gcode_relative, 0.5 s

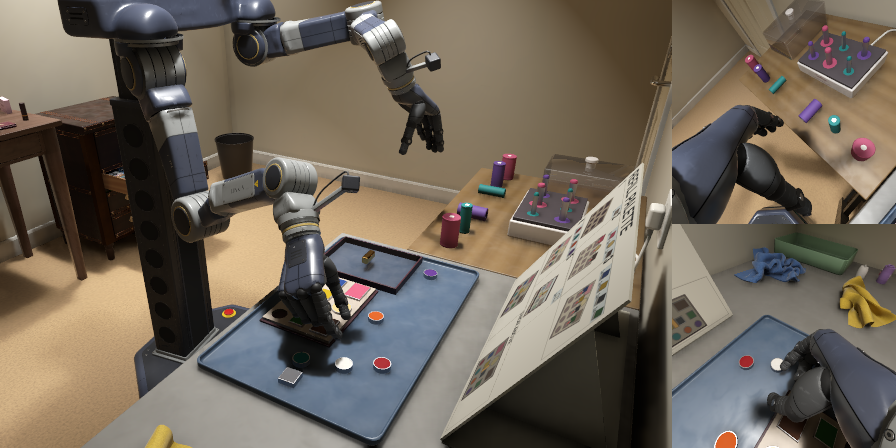R 575 -470 52, 49 4 -87, 10 -99 1, 20, tips 15 22 124, 15 72 126, 7 43 72, -10 40 65, -21 39 58. L 584 5 182, 7 -22 -97, -47 -87 16, 96, tips 15 12 123, 21 -106 124, 4 -106 125, -13 -107 122, -28 -104 102. Base. Camera 794 -1065 529, -32 84 -44, 93 36 1

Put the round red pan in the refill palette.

T1 G91 G1 X60.4 Y-18.1 Z-13.1 A-0.1 B0.3 C11.8 S20.1
